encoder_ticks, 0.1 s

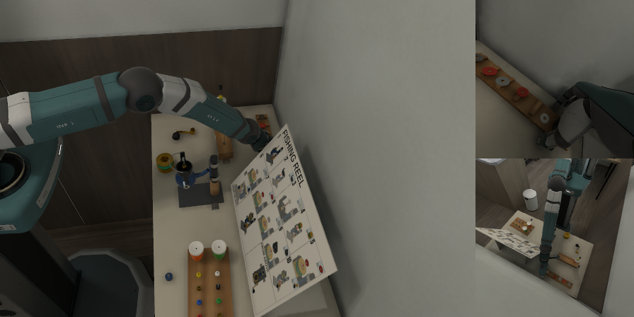R joints -20 79 58 5 16, 739 270 14, -2 16 -99, 99 13 0, 41, tips 15 9 124, 15 84 126, 6 44 69. Torso joints 737. Base. Camera 529 -512 973, 7 63 -77, 100 -7 4
1823,2942,2712,2107,2226,41,15,9,124,15,84,126,6,44,69,737,0,0,2048

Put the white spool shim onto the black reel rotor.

1823,2938,2715,2108,2226,39,16,12,124,16,84,125,6,43,74,737,0,0,2048
